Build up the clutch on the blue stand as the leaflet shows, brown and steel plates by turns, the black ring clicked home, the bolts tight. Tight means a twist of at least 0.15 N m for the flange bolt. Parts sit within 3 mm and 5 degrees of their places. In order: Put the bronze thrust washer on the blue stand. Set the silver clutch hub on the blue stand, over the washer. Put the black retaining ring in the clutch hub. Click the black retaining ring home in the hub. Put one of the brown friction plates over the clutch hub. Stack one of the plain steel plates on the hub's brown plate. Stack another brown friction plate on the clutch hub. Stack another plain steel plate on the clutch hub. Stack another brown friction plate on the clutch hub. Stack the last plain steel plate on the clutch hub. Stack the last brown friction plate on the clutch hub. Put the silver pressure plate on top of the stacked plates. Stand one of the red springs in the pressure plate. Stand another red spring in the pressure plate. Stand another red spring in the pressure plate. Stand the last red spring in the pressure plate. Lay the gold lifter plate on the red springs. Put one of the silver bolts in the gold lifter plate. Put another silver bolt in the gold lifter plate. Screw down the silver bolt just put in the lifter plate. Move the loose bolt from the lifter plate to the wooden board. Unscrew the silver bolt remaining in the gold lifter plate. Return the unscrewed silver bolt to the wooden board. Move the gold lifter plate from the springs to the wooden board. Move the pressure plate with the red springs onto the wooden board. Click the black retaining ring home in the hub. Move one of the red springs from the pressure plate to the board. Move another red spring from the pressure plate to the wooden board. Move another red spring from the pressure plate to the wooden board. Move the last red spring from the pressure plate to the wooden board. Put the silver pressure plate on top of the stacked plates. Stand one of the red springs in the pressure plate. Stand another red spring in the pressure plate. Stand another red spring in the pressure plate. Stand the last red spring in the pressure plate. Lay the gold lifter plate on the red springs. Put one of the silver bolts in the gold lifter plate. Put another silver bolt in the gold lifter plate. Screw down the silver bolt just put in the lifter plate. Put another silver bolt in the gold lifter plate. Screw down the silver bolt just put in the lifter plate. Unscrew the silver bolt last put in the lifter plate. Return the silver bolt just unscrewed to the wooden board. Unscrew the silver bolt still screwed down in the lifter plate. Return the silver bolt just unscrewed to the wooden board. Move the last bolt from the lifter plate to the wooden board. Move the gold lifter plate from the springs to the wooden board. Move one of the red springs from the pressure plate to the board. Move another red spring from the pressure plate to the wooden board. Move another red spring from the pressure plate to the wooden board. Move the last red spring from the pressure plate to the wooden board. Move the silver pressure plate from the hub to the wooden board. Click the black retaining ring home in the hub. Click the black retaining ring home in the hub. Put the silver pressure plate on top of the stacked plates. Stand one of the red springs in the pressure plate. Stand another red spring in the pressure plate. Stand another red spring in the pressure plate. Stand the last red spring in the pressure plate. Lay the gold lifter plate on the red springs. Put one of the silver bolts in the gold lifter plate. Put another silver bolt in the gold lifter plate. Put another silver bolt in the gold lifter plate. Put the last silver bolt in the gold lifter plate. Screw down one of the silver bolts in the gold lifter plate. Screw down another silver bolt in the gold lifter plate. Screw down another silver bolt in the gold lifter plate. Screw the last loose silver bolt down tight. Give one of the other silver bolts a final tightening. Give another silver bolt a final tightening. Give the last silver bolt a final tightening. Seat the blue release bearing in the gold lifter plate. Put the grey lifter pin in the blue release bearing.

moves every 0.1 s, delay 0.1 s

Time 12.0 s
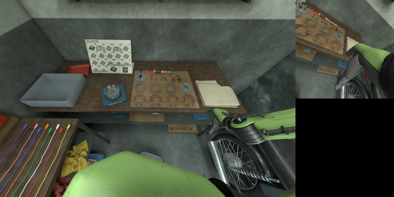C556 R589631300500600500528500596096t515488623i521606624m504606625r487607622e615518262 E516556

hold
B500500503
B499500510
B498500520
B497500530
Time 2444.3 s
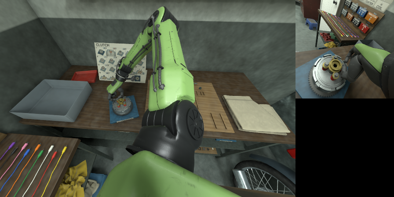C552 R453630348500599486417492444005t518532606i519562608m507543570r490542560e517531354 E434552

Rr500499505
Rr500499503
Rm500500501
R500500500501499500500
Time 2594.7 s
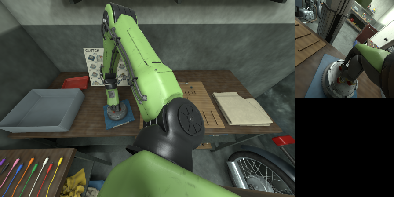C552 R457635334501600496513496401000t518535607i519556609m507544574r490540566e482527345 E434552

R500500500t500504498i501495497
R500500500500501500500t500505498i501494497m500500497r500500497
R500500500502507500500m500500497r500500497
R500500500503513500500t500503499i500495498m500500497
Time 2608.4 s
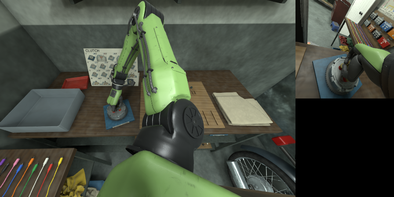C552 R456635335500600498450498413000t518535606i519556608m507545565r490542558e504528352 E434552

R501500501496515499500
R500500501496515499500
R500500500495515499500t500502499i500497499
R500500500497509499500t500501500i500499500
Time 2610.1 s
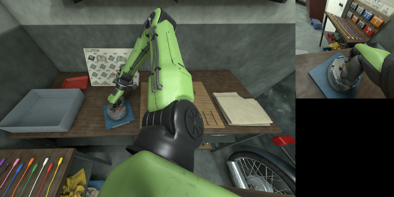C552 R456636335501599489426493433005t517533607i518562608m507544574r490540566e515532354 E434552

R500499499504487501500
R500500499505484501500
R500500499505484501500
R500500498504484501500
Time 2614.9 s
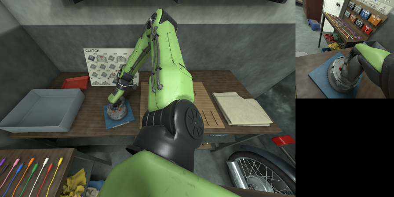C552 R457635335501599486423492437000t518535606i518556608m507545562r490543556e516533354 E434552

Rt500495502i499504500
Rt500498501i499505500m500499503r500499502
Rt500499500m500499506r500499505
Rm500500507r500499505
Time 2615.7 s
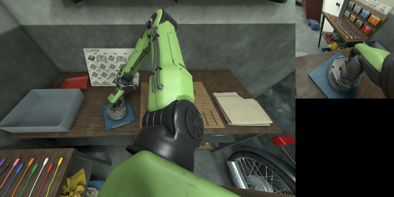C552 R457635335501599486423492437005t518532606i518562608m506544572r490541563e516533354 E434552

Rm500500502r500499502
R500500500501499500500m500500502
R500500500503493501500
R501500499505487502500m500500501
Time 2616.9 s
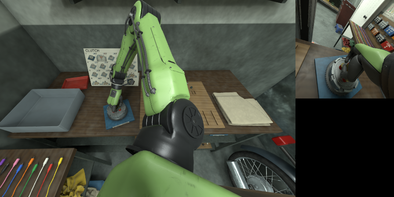C552 R457635335500600499464499407005t518532606i518562608m506544574r490540566e501527351 E434552

R500500499501483500500
R501500499500484500500
R501500500499484500500
R501500500499483499500
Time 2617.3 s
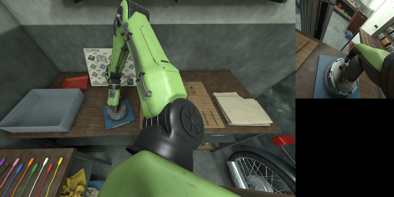C552 R457636334499600500489500401005t518532606i518562608m506544574r490540566e492526348 E434552

R500500500498483499500
R500500499497485500500
R500500499498491500500
R500500500499497500500
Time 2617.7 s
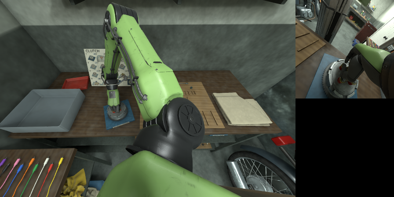C552 R457636334500600497512497401005t518532606i518562608m506544574r490540566e483527345 E434552

hold
Rt500504500i501495499
Rt500505500i501494499
hold
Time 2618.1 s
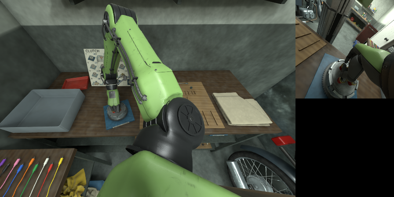C552 R457636334500600496513496401002t518534606i518560608m506544574r490540566e482527345 E434552

Ri500495500
Rt500498499i500499499
Rt500501498i501496498m500500498r500500498
Rt500505497i501494496m500500497r500500497
Rt500506497i501493496m500500497
Rt500507497i501492496m500500497r500500497
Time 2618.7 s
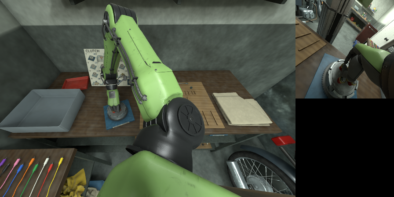C552 R457636334500600496513496401000t518535606i519557608m506544573r490540565e482527345 E434552

Rm500500497r500500497
R499500500500501500500m500500497
R499500500501506500500m500500497r500500497
R500501500502513500500m500500497
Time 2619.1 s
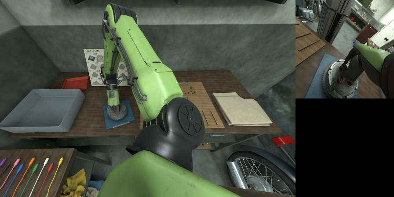C552 R457636334500600497513497401000t518536606i518556608m506544569r490540561e482527345 E434552

R500500501503516500500m500500497r500501497
R500500501502516500500
R499501501501516500500m500500497r500501498
R499501501500517500500
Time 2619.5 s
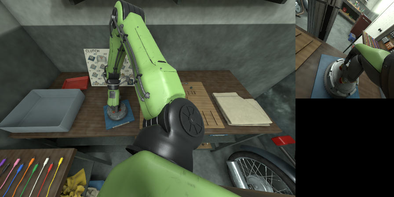C552 R457636334500600500492500400000t518536606i518556608m507544565r490541558e489526348 E434552

R500500501500517500500
R500500501500516500500m500501499r499501499
R500500502499516500500
R500500502498516500500
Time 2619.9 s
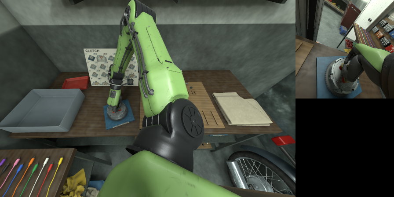C552 R457636334500600500468500405000t518536606i518556608m507544563r490542557e498526350 E434552

R500500502497516500500
R499500502497516499500
R499500502496516499500
R499501502496516499500
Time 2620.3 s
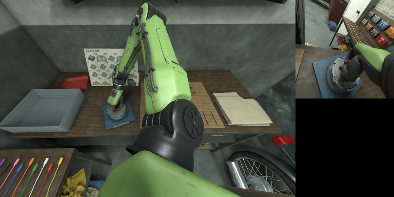C552 R457636335501600496446497416000t518536606i518556608m507545563r489542556e506529352 E434552

R500501502495516499500
R500500502495515499500t500505497i501494497r500501500
R500500502497510499500t500502499i500498499r500501500
Rt500499500i500501500r500499500
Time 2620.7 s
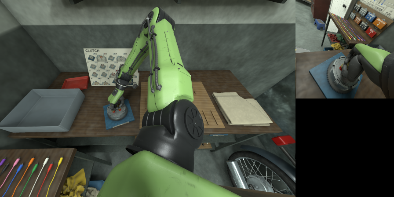C552 R457636335500599490428493431000t518536606i518556608m507545563r489542556e514532354 E434552

Rt500497500i500502500r500499500
Rt500496501i499504500
Rt500498500m500500501
Rt500499500i500503500m500499505r500499505
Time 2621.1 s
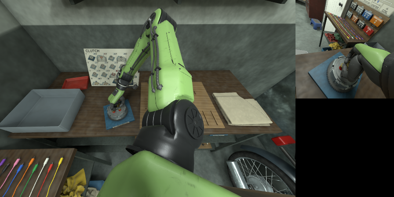C552 R457636335501599489426493434003t518534606i518559608m507545563r489542556e515532354 E434552

Rm500498507
Rm500498508r501499505
Rm500500506r501499505
Rm500501504r500499505
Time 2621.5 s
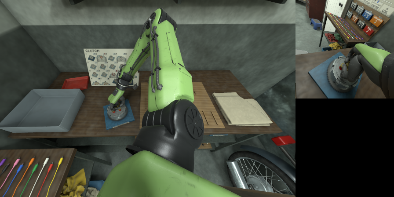C552 R457636335501599489426493434004t518533606i518561608m507543570r490541561e515532354 E434552

Rr500500504
hold
R500500500500499500500m500500501
R500500499502493500500
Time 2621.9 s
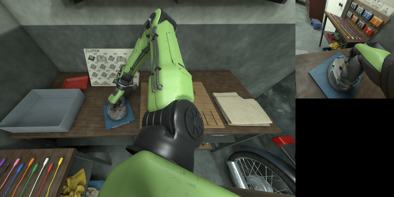C552 R457636335501599489426493433005t518533606i518562608m507544573r490540566e515532354 E434552

R499500499504487501500
R499500498505485501500
R499500498505484501500
R500499499504484501500
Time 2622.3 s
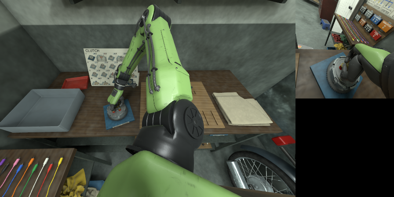C552 R457636335501600495439496421005t518533606i518562608m507544574r490540566e510530353 E434552

R500500499503484501500
R500500499503484501500
R499500499502484500500
R500500499502484500500
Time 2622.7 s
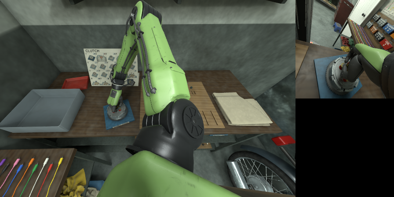C552 R457636335500600500460500408005t518533606i518562608m507544574r490540566e501527351 E434552

R500500499501484500500
R500500499500484500500
R500500499499484499500
R500500500499484499500
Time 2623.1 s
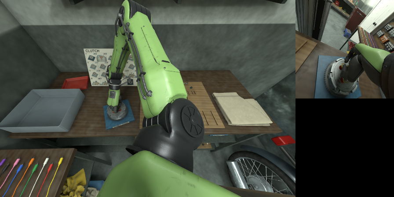C552 R457636334500600501484501401005t518533606i518562608m507544574r490540566e493526349 E434552

R500500499498484500500
R500500499497484500500
R500500500497485500500
R500500500498491500500
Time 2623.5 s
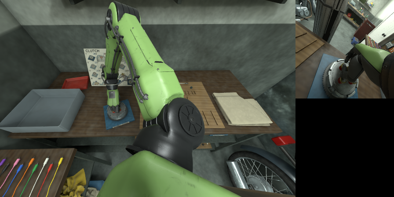C552 R457636334501600498508498400005t518533606i518562608m507544574r490540566e484526346 E434552

hold
hold
Rt500504500i500495499
hold
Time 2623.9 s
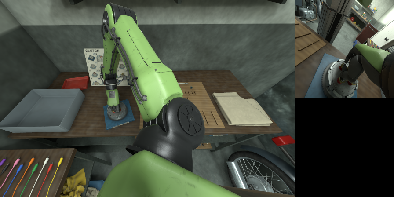C552 R457636334501600496513496401005t518533606i518562608m507544574r490540566e481527345 E434552

Ri500495500
Rt500498500i501495500
Rt500497500i501495500
Rt500500499i500498498
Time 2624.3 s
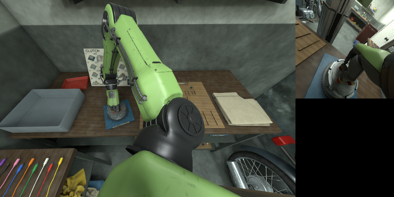C552 R457636334501600497513496401000t518535606i519556608m507544574r490540566e482527345 E434552

Rt501504498i501496497m500500497r500500497
Rt501508497i501495496
Rt501507497m500500497r500500497
Rt500508497i501492496m500500497r500500497
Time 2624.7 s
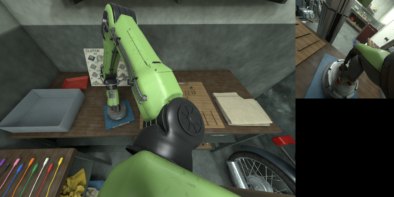C552 R457636334501600497513497401000t518535606i519556608m507544572r490540563e482527345 E434552

R500500500500501500500m500500497r500500497
R500500500501507500500m500500497r500500497
R500500501503513500500m500500497r500500497
R500500501503516500500
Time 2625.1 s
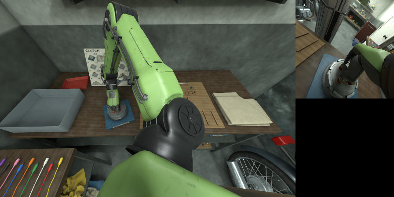C552 R457636334501600498506498400000t518535606i519556608m507544568r490541560e483526345 E434552

R500500501502517500500m500500497r500501497
R500501501501517500500
R500501501501517501500m500500497
R500500501500517501500m500501498r500501499
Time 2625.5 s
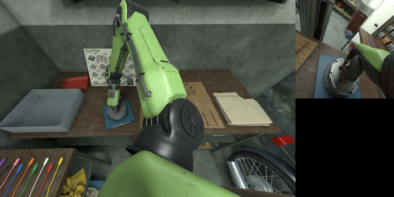C552 R457636334500600501481501402000t518535606i519556608m507544565r490541557e491526348 E434552

R500500501499517500500
R500501501498516500500
R500500501498516500500
R500500501497517499500
